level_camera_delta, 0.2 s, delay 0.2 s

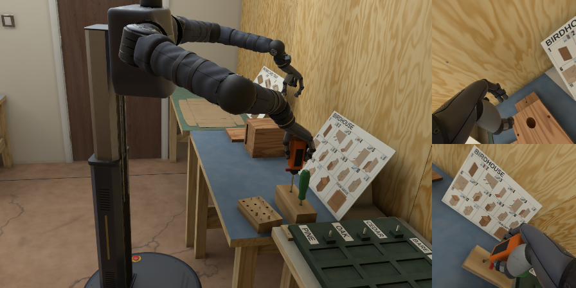R 300 515 1153, 1 100 1, 98 -1 20, 36, tips 16 22 124, 20 73 125, 4 72 125, -13 72 122, -28 68 109. L 372 436 1674, -6 100 0, -97 -6 -22, 40, tips 15 -19 124, 24 -74 125, 7 -75 126, -10 -40 66, -22 -39 59. Base. Camera 723, 2 39 92, 100 -6 0

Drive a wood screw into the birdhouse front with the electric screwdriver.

R500465500500500500486t502536487i500477493m501488496r500494498l500500500 L500500500500500500501t500500500i500500500m500500500r500500500l500500500 B500500500
